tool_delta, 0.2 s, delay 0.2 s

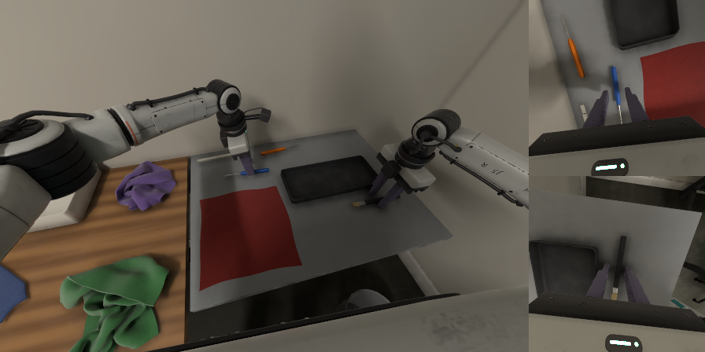R 347 490 322, 0 100 0, 21 0 -98, 36. L -50 460 429, 16 98 11, 17 9 -98, 39. Base. Head -9 50. Camera 1302, 0 77 64, 100 0 0

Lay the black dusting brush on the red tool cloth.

R504501500500500500501 L501501510 B500500500
